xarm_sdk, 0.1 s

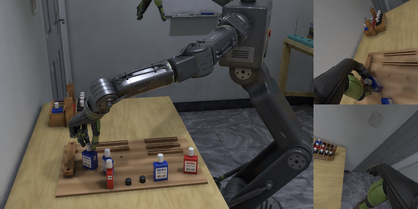R 424 52 386, 0 0 -100, 100 0 0, 96, tips 15 -12 123, 21 106 124, 4 106 125, -13 107 122, -28 104 102. L 377 692 92, -1 -1 -100, -94 35 0, 24, tips 15 -27 124, 24 -66 126, 7 -66 126, -10 -40 66, -21 -39 59. Base. Camera -165 1526 611, 33 -87 -37, -93 -36 0
right.set_servo_cartesian([424.0, 52.1, 385.7, -179.9, 0.1, 90.0])
right.set_gripper_position(850)
right.move_thumb(15.0, -12.0, 123.1)
right.move_index(21.1, 105.7, 124.2)
right.move_middle(4.0, 106.3, 125.3)
right.move_ring(-12.5, 106.7, 121.6)
right.move_little(-28.1, 104.4, 102.2)
left.set_servo_cartesian([377.1, 691.8, 92.2, 179.8, -0.4, -110.8])
left.set_gripper_position(212)
left.move_thumb(15.2, -27.4, 124.4)
left.move_index(23.8, -66.2, 125.7)
left.move_middle(6.6, -66.5, 125.7)
left.move_ring(-9.8, -40.2, 66.2)
left.move_little(-21.1, -39.5, 59.3)
base.move(0.0, 0.0, 0.0)

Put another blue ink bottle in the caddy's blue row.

right.set_servo_cartesian([423.7, 51.8, 385.7, -179.9, 0.1, 90.0])
right.move_thumb(14.9, -12.0, 123.1)
left.set_servo_cartesian([377.0, 691.8, 83.4, 179.8, -0.5, -110.8])
left.set_gripper_position(217)
left.move_thumb(15.3, -26.8, 124.4)
left.move_middle(6.6, -66.6, 125.7)
left.move_ring(-9.8, -40.6, 66.2)
left.move_little(-21.8, -39.6, 58.8)
base.move(0.1, 0.0, 0.0)
